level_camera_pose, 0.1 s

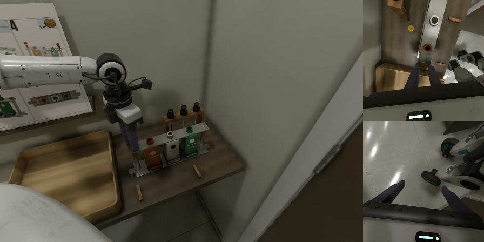R 160 885 -428, -29 94 20, 11 -18 98, 128. L -164 427 389, 0 100 0, 70 0 -72, 25. Base. Head 32 40. Camera 1369, 0 64 77, 100 0 0
R540721143471594520511482598128 L459607347500600500570500428025 B500500500 E500500

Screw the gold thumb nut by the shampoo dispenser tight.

L459607347500600500533500406000
